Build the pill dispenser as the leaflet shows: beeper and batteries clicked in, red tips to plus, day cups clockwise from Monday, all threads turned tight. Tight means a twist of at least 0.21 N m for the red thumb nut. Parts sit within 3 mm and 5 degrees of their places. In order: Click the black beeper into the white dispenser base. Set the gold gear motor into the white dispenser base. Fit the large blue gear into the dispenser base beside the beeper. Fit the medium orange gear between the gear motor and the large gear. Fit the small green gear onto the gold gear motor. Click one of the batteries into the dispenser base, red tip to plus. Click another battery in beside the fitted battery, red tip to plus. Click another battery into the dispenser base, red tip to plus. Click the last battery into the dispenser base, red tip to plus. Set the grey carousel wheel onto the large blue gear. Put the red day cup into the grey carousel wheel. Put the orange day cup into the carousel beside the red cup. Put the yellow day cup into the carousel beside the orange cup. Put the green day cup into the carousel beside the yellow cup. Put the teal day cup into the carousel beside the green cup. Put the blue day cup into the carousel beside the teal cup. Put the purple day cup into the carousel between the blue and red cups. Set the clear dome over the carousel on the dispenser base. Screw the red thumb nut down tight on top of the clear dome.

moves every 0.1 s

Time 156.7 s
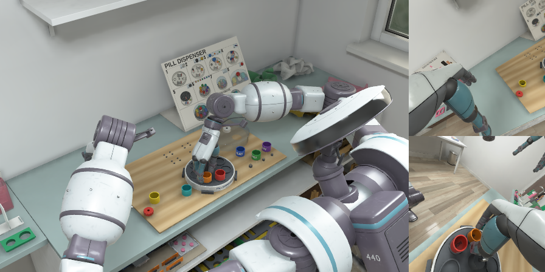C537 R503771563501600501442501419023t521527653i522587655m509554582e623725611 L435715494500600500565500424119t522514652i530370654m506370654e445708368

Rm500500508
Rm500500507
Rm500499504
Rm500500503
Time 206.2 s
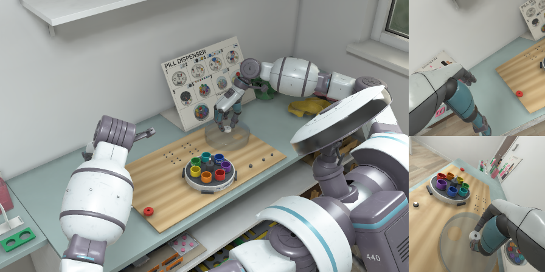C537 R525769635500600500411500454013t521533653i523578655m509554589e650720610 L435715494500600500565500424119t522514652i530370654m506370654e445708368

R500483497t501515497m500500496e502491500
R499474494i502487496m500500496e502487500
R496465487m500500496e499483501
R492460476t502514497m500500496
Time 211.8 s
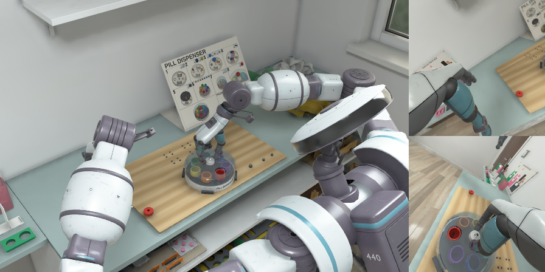C537 R506764577502600502409503458016t522531653i524581655m509555578e638713612 L435715494500600500565500424119t522514652i530370654m506370654e445707368

Rt500493499i499509499m500499507
Rt500495500m500498509
Rt499499500i499504500m500498509
Rm500500507
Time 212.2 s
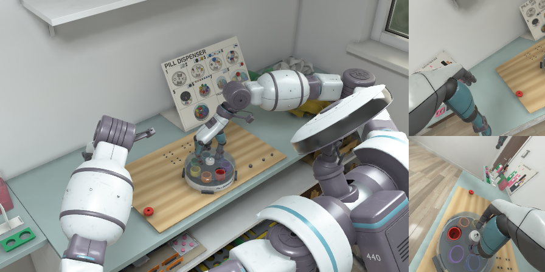C537 R506764577502600502409503458025t522526653i523589655m509553587e638713612 L435715494500600500565500424119t522514652i530370654m506370654e445707368

Rm500501505
Rt500501500m500500503
Rm500501502
hold
hold
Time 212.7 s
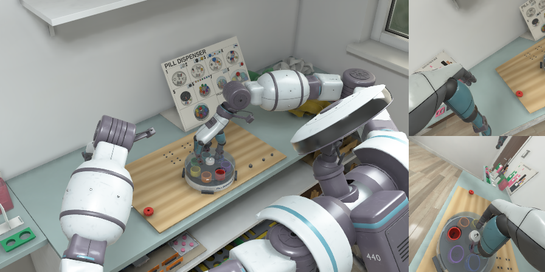C537 R506764577502600502409503458024t522527653i522589655m509554592e638713612 L435715494500600500565500424119t522514652i530370654m506370654e445707368

R500497499499500501500
R500494499498500501500
R501494499
hold
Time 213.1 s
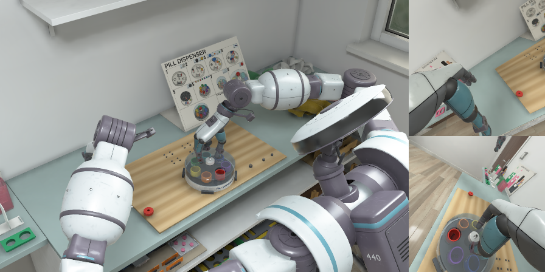C537 R506762576501600501409501458024t522527653i522589655m509555593e638713612 L435715494500600500565500424119t522514652i530370654m506370654e445707368

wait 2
Rt500499500i500502500m499500501
Rt499491502i501512502m499500513
Rt499476502i505526502m498517542
Rt500466499i509534499m498545556
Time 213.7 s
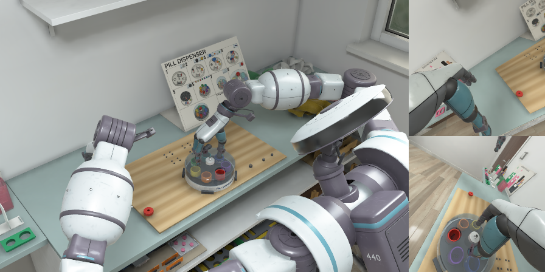C537 R506762576501600501409501458053t521511656i525609658m507560622e639713612 L435715494500600500565500424119t522514652i530370654m506370654e445707368

Rt501472497i507528496m500569545
Rt501481497i507515497m502551520
Rm503530502
Rm502515499
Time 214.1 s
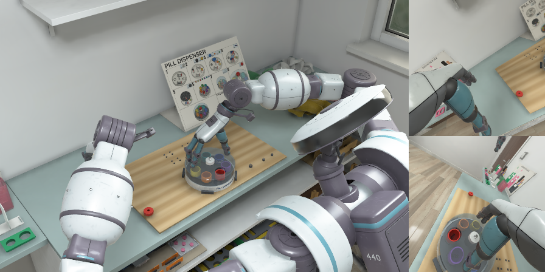C537 R506762576501600501409501458119t522487652i533629654m509623654e639713612 L435715494500600500565500424119t522514652i530370654m506370654e445707368

hold
hold
hold
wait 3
Lt521489503i501491497m500496500
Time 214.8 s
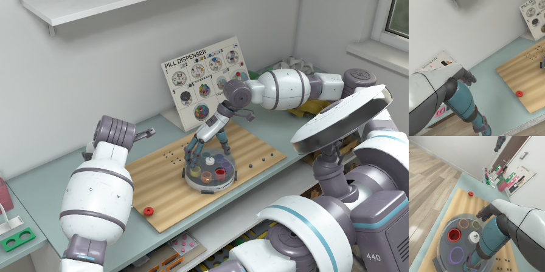C537 R506762576501600501409501458119t522486652i534630654m509630654e639713612 L435715494500600500565500424119t522513652i530370654m506370654e445707368

Lt559453496i503475488m500480496
Lt573416475i505466479m500462488
Lt548393450i507461469m500452477
Lt496401443i505476478m501467481
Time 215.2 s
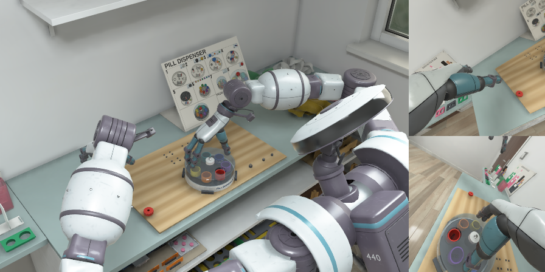C537 R506762576501600501409501458119t522486652i534630654m509630654e639713612 L435715494500600500565500424070t602417619i536329627m506324638e445707368

Lt473437462
Li501497496m500491491
Lt489492496i500498498
Lt495497499
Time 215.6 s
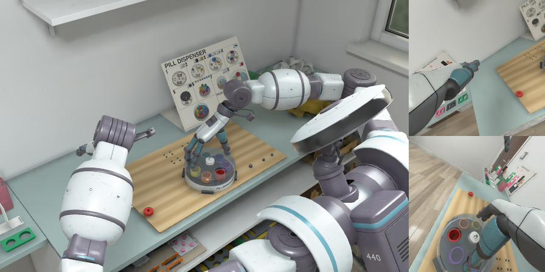C537 R506762576501600501409501458119t522486652i534630654m509630654e639713612 L435715494500600500565500424036t574373593i538323620m506311627e445707368

Lt498499501
hold
Lt500501500
Lt502500499
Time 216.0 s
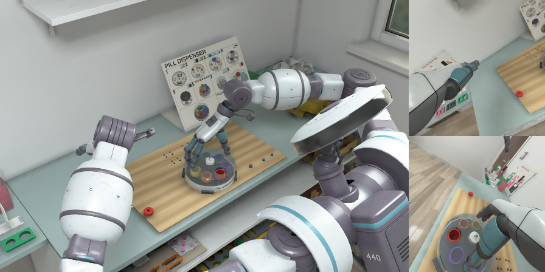C537 R506762576501600501409501458119t522486652i534630654m509630654e639713612 L435715494500600500565500424036t572373593i538323619m506310626e445707368

Lt500499499
hold
hold
Lt501500500
Lt500500499
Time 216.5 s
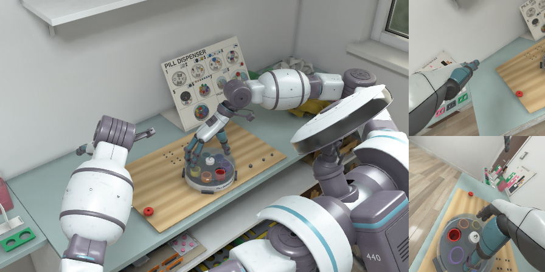C537 R506762576501600501409501458119t522486652i534630654m509630654e639713612 L435715494500600500565500424036t575373592i538323619m506310626e445707368

hold
Lt497499500
Lt493497501
Lt497499500
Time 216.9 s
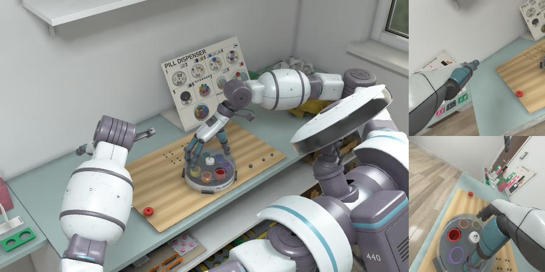C537 R506762576501600501409501458119t522486652i534630654m509630654e639713612 L435715494500600500565500424035t571372592i538323619m506310626e445707368

hold
Rt500506501i500496501m500498500 L500500500500501500500
R499496499t500509501i500492501m500494500 L496502497500509500500t501500500
R498492496t500512501i500490501m500491500 L492504494500519500500
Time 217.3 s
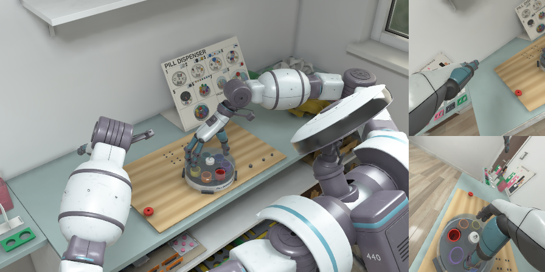C537 R506761576501600501409501458111t522494653i534623655m509626654e638713612 L434715493500600500559500419035t573372592i537323619m506310626e445708367

R493488491t499511500i500490500m500490500 L489505491500526500500
R487487487500499500500t499511500i500490500m500490500 L488506490501529500500
R480488482t500511500i500490500m500489500e476491501 L488508490501530500500
R474491476500498500500t500511500i500489500m500489500e467490500 L488508491500530500500t500501500
